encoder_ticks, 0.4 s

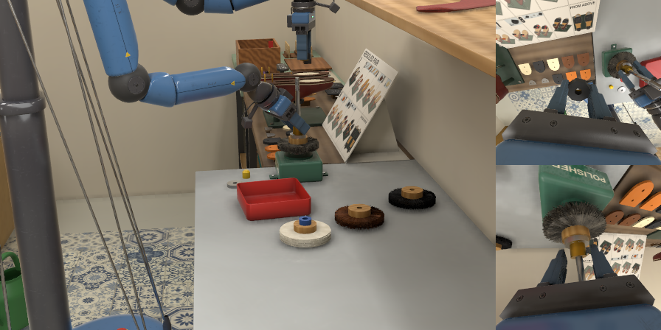R joints -14 4 87 0 -46 0, 600 -86 146, 69 17 -70, -24 97 0, 46. L joints -13 49 56 0 -106 160, 679 77 313, 0 0 -100, -54 -84 0, 38. Torso joints 831. Base. Camera -56 -1913 682, 25 91 -32, 96 -28 -4
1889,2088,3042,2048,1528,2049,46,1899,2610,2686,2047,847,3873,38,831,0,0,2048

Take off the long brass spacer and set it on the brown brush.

1889,2088,3042,2048,1529,2049,0,1899,2610,2686,2047,847,3873,28,831,0,0,2048
